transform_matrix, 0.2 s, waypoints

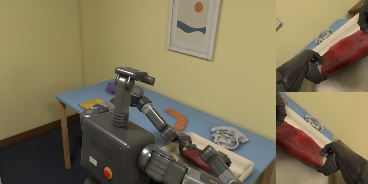R 497 -244 835, 24 0 -97, 97 -1 24, 37, tips 15 21 125, 21 72 125, 4 73 125, -12 73 121, -28 75 109. L 500 -40 834, 24 0 -97, -97 1 -24, 37, tips 15 -21 124, 21 -73 125, 4 -73 125, -12 -73 122, -28 -75 109. Base. Camera -583 -713 1721, 65 64 -40, 71 -70 3
right matrix: 0.005 0.971 0.240 0.497 1.000 -0.005 0.000 -0.244 0.001 0.240 -0.971 0.835; gripper: 0.037; thumb: 0.015 0.021 0.125; index: 0.021 0.072 0.125; middle: 0.004 0.073 0.125; ring: -0.012 0.073 0.121; little: -0.028 0.075 0.109
left matrix: -0.008 -0.970 0.244 0.500 -1.000 0.008 -0.002 -0.040 0.000 -0.244 -0.970 0.834; gripper: 0.037; thumb: 0.015 -0.021 0.124; index: 0.021 -0.073 0.125; middle: 0.004 -0.073 0.125; ring: -0.012 -0.073 0.122; little: -0.028 -0.075 0.109
base: 0.000 0.000 0.000

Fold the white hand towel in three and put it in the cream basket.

right matrix: 0.006 0.971 0.240 0.497 1.000 -0.006 0.000 -0.244 0.001 0.240 -0.971 0.835; index: 0.021 0.073 0.126; middle: 0.004 0.072 0.125; ring: -0.013 0.073 0.121; little: -0.027 0.075 0.109
left matrix: -0.008 -0.970 0.241 0.500 -1.000 0.008 0.001 -0.040 -0.003 -0.241 -0.970 0.835; index: 0.021 -0.072 0.125; little: -0.028 -0.074 0.109
